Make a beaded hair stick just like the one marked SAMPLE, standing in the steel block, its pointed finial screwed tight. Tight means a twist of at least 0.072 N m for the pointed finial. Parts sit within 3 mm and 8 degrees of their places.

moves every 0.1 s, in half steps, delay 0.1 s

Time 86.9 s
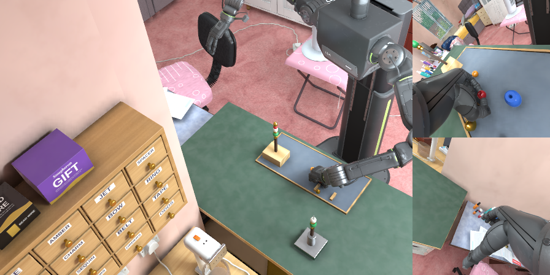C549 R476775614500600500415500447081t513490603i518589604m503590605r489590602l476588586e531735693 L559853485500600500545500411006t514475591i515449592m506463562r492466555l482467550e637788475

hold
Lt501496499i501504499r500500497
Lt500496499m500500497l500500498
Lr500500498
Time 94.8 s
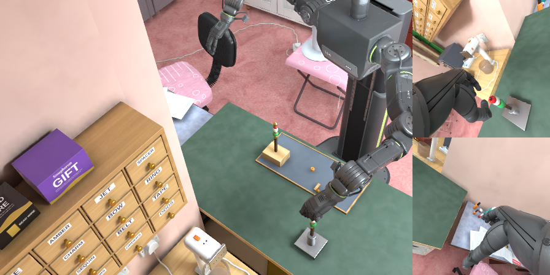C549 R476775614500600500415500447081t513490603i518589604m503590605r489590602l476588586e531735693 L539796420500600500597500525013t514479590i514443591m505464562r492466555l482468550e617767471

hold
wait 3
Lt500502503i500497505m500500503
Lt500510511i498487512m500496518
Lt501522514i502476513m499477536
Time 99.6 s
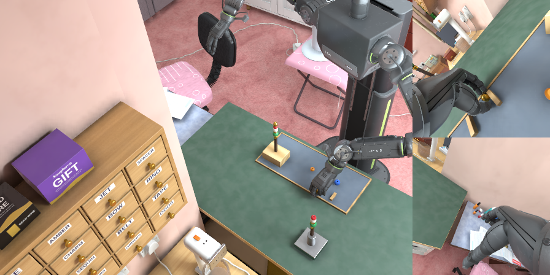C549 R476775614500600500415500447081t513490603i518589604m503590605r489590602l476588586e531735693 L555848473500600499582501557022t513478605i520444605m505443605r492466555l482467550e646782474

Lt500495500i500506500m500505500
Lt500496499i500504499m500501499
Lt501491497i500507498m500504498r500500498l500500499
Lt501485495i499510497m500507497l500500498
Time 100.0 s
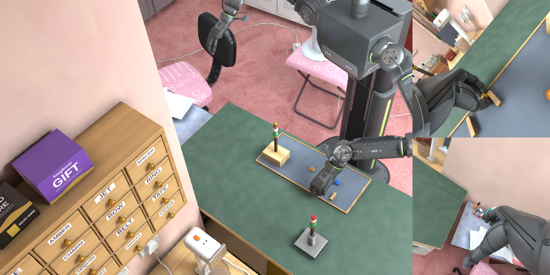C549 R476775614500600500415500447081t513490603i518589604m503590605r489590602l476588586e531735693 L555848473500600499582501557013t513473605i520446606m505448605r492466555l482467550e646782474

Lt502484494i499510497m499509497r500500497
Ll501500498
Lr500500498l501499498
Lm500506497r500500498
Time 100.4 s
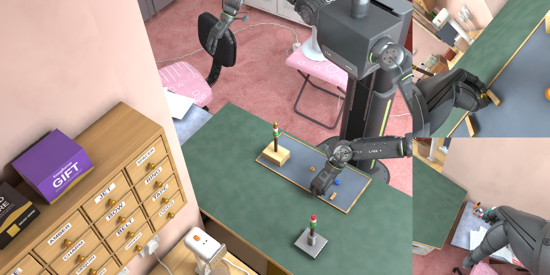C549 R476775614500600500415500447081t513490603i518589604m503590605r489590602l476588586e531735693 L555849473500600500582500557008t513470604i521449605m505450604r492466553l482467548e646782474

Lr500500498l500500498
hold
Lt501486495r500500498l500500498
hold
L501492501
L501476501t501487495m500505498r500499498l500499499
L501460501500496500500i498508497
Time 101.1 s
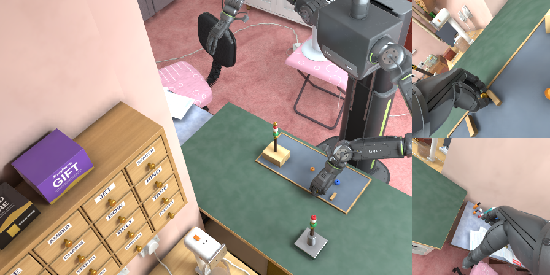C549 R476775614500600500415500447081t513490603i518589604m503590605r489590602l476588586e531735693 L555849473500600500582500557008t513470604i521449605m504450604r492466549l482466544e646782474

L501446499500492500500t501488496i498507498l500499499
L502436493500482500500r500499499
L498422486500470500500
L492414471500460500500e480480491
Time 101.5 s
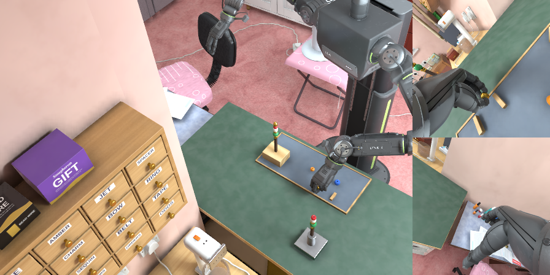C549 R476775614500600500415500447081t513490603i518589604m503590605r489590602l476588586e531735693 L555841473500600500580500560008t513470604i520448605m504450604r492465548l482465543e647780473

L487410457500454500500t501489496r499499499e471480489
L482412440500452500500m501504498
L479416426500450500500t501490497e456482489
L477422417500450500500e448462486
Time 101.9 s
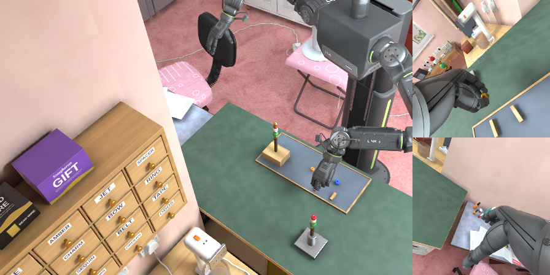C549 R476775614500600500415500447081t513490603i518589604m503590605r489590602l476588586e531735693 L553827466500600500563500578008t513470604i520449605m505450604r491464547l482465543e643777472

L476424413500450500500i498507498e442430483
L476424410499450499500m500504499e438406484
Re499498499 L476422407497450500500t501490497i499506498e434398491
L476420407497450500500t501491497e428400499
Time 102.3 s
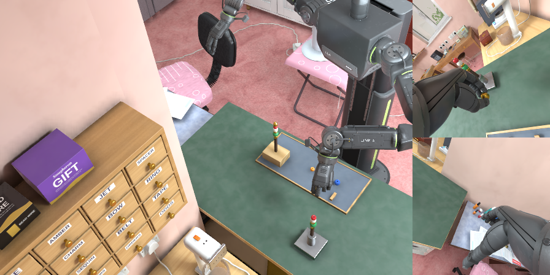C549 R476775614500600500415500447081t513490603i518589604m503590605r489590602l476588586e532735693 L548815452500600501538499592009t513470604i520448605m505449604r491464547l482465543e634768470

L476420407497450500500t501492497i499506498e425402508
L476420407497450500500t501493498i499505499m500503499e418412515
L476422407497450500500i499504499e409422523
L476430413499452501500e406438528
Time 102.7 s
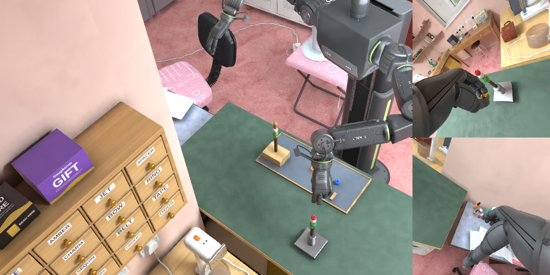C549 R476775614500600500415500447081t513490603i518589604m503590605r489590602l476588586e531735693 L544802437501600501510499599009t513471604i520449605m505449605r491464547l482465543e622752470

L480444423499454501500e401454533
L483460442497462500500t501494498e414474532
L488480461497470500500t501495498m500502499r500500501e431490526
L493496481497482500500i499504499e456498517
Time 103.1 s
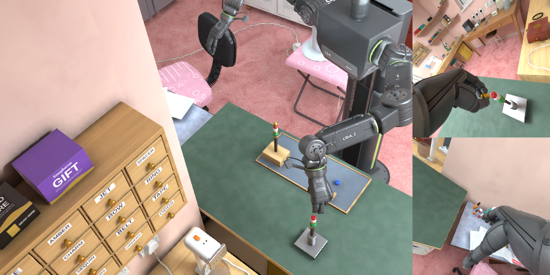C549 R476775614500600500415500447081t513490603i518589604m503590605r489590602l476588586e532735693 L540792423500600501483499599009t513471604i520448606m505449605r491464547l482465543e607743475

L497506491497490500500l500501501
Lt501491497i499505498m500503498
L501502499499498501500t501489497i498506498m500504498
Lt501488496i498507497m500505498l500499499
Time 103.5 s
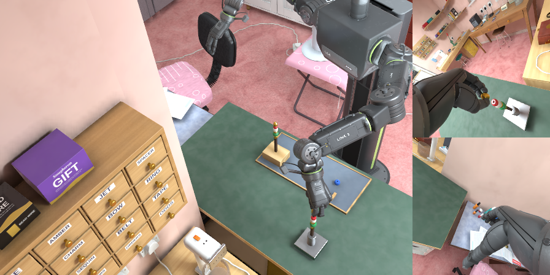C549 R476775614500600500415500447081t513490603i518589604m503590605r489590602l476588586e531735694 L539792420500600500475500597009t513471604i520449606m505450605r491464548l482466544e602742477

Lt501486495i498508497m499506498r500500499
Lt501486495
hold
Lm500506497
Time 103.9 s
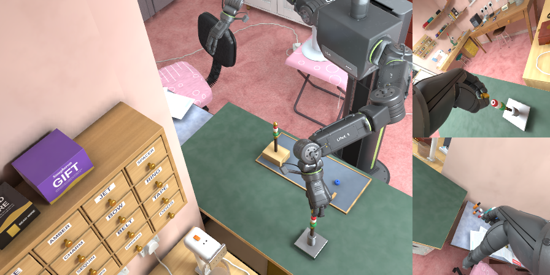C549 R476775614500600500415500447081t513490603i518589604m503590605r489590602l476588586e531735694 L538792420500600500475500597008t513470604i520449605m505450605r491464547l481465543e602742477

hold
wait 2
L504500502
hold
hold
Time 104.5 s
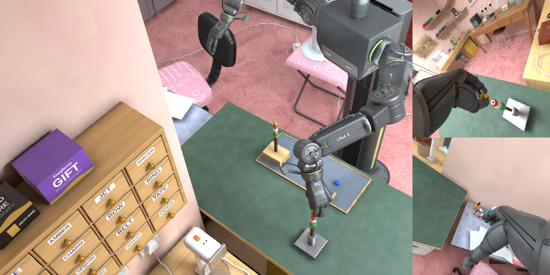C549 R476775614500600500415500447081t513490603i518589604m503590605r489590602l476588586e531735694 L539792420500600500475500597008t513470604i520449605m505450604r491464547l481465543e602742477

L504498502
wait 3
L504510502
L504522504
L505530506
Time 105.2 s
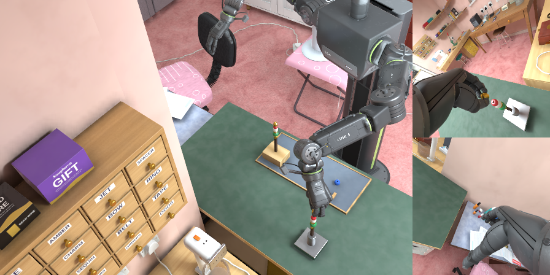C549 R476775614500600500415500447081t513490603i518589604m503590605r489590602l476588586e531735694 L539793420500600500475500597008t513470604i520449605m505450604r491464547l481465543e602742477

L505532506e496508498
L506526503
L504520502
hold
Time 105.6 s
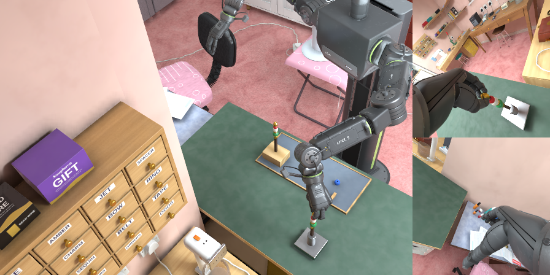C549 R476775614500600500415500447081t513490603i518589604m503590605r489590602l476588586e531735694 L539798421500600500475500597008t513470604i520449605m505450604r491464547l481465543e603744476

hold
hold
L501486501
L501472501
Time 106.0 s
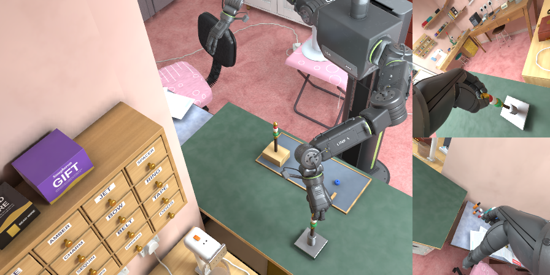C549 R476775614500600500415500447081t513490603i518589604m503590605r489590602l476588586e531735694 L539799421500600500475500597008t513470604i520449605m505450604r491464547l481465543e603744476

L501462501
L503462503t500486495
L504472502
L503480500
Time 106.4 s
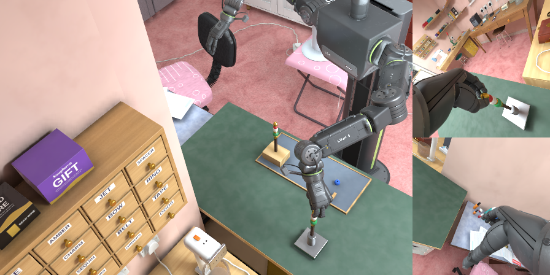C549 R476775614500600500415500447081t513490603i518589604m503590605r489590602l476588586e531735694 L539794421500600500475500597008t513470604i520449605m505450604r491464547l481465543e603742477

L503490500
L501494501
hold
hold
hold
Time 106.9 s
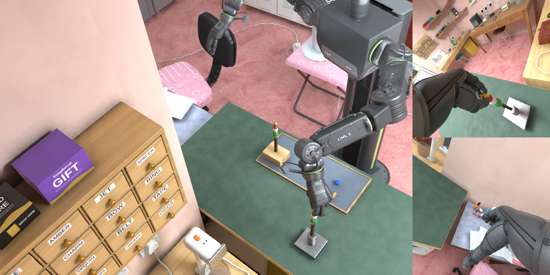C549 R476775614500600500415500447081t513490603i518589604m503590605r489590602l476588586e531735694 L539792421500600500475500597008t512470604i520449605m505450604r491464547l481465543e603742477

L506510503
L508522506
L510532505
L508532506
L507526504
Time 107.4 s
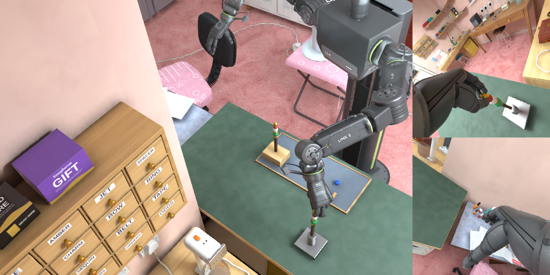C549 R476775614500600500415500447081t513490603i518589604m503590605r489590602l476588586e531735694 L540795422500600500475500597008t512470604i520449605m505450604r491464547l481465543e604743476

L506520503
L504512502
L503508500
hold
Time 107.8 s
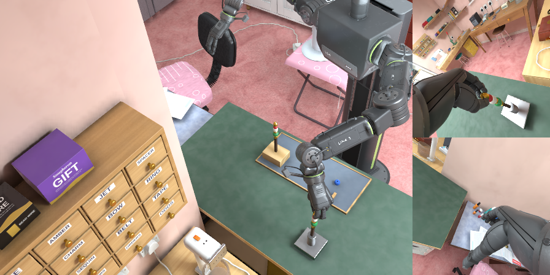C549 R476775614500600500415500447081t513490603i518589604m503590605r489590602l476588586e531735694 L540799422500600500475500597008t512470604i520449605m505450604r491464547l481465543e604744476

L503504500501500499500
hold
hold
hold
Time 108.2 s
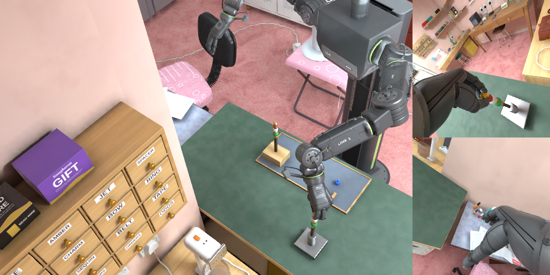C549 R476775614500600500415500447081t513490603i518589604m503590605r489590602l476588586e531735693 L540799422500600500475500597008t512470604i520449605m505450604r491464547l481465543e604744476

L503486503
L503472503
L504462502e497480506
L504458502
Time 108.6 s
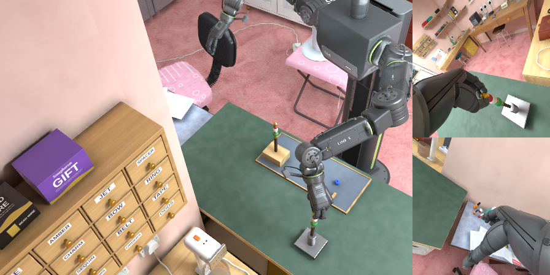C549 R475775614500600500415500447081t513490603i518589604m503590605r489590602l476588586e532735693 L540797422500600500475500597008t512470604i520449605m505450604r491464547l481465543e604744476

L504470504
L503480503t500487496m501505498
hold
hold
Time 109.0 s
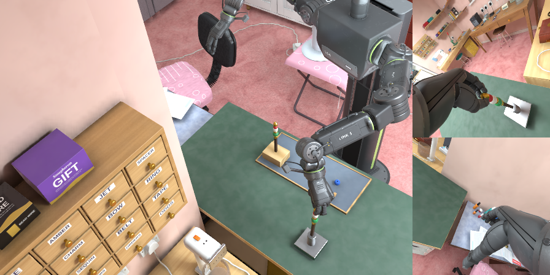C549 R476775614500600500415500447081t513490603i518589604m503590605r489590602l476588586e532735694 L541793422500600500475500597008t512470604i520449605m505450604r491464547l481465543e604741477

Lt500488496i499507498m500504498
L501496501t500490496i499506498m500503498
Lt500492497i499505498m500502499
Lt500493498
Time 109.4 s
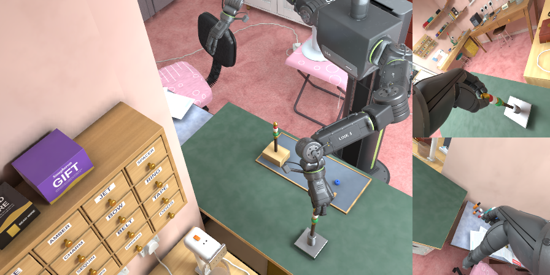C549 R476775614500600500415500447081t513490603i518589604m503590605r489590602l476588586e531735694 L540792422500600500475500597009t512470604i520449605m506449605r491464547l481465543e604741477

Lt500491497m500504498
Lt501487496i499508498m499506498
L501504499t501485494m499507497
L502516493
L500526489t501487495
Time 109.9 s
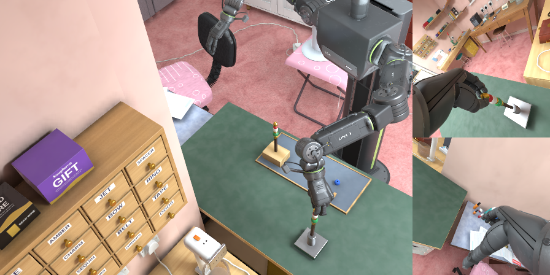C549 R476775614500600500415500447081t513490603i518589604m503590605r489590602l476588586e531735694 L540793421500600500475500597008t512470604i520449605m505450605r491464547l481465543e604741477

L500532489t501489496m500505497
L500530492t501490497m500505498
L502526496i498507498
L503520500
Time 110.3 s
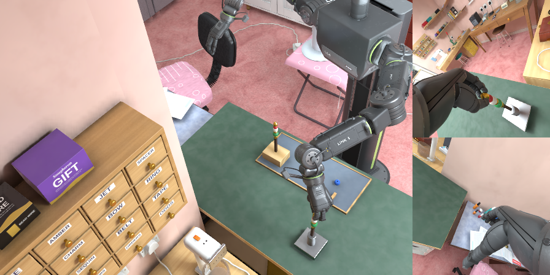C549 R476775614500600500415500447081t513490603i518589604m503590605r489590602l476588586e531735694 L540798420500600500475500597008t512470604i520449605m505450604r491464547l481465543e602744477

Li498506498m500504499
hold
Lt501491497i499505498m500503499
hold
Lt501492498m501502499
L504500499t501490497m501503498
L504488499t501488496i499506498m500504498
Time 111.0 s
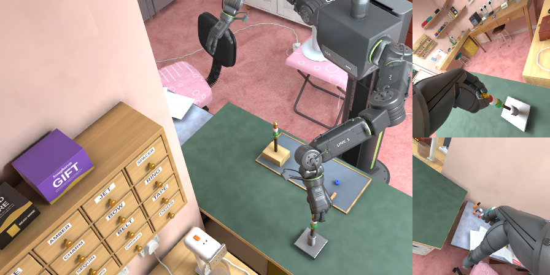C549 R476775614500600500415500447081t513490603i518589604m503590605r489590602l476588586e531735693 L540799420500600500475500597009t512471604i520449605m505450605r491464547l481465543e602745477

L504474499
L504464499t501487495i499507498
L504458502
L503466503
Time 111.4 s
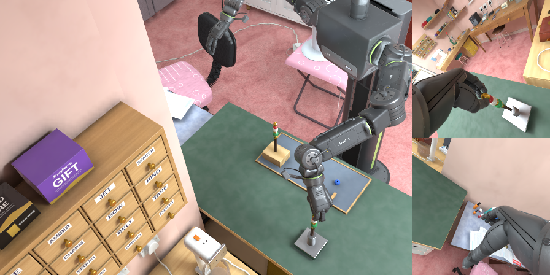C549 R475775614500600500415500447081t513490603i518589604m503590605r489590602l476588586e532735694 L540796419500600500475500597009t513471604i520449605m505450604r491464547l481465543e602744477

L503476503t501488496m500505498
hold
hold
hold
